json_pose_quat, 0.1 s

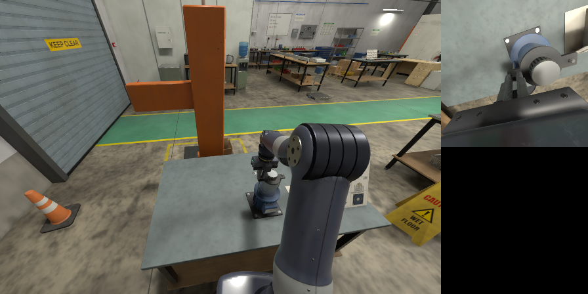R 527 -3 1020, 0 0 -100, 21 -98 0, 12. Base. Camera 28 160 1580, 79 6 -61, 8 -100 0
{"arm": {"position": [0.527, -0.003, 1.020], "rotation": [0.001, 0.994, 0.107, 0.000], "gripper": 0.012}, "base": [0.000, 0.000, 0.000]}

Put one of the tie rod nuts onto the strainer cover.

{"arm": {"position": [0.527, -0.003, 1.022], "rotation": [0.002, 0.994, 0.106, 0.000], "gripper": 0.000}}
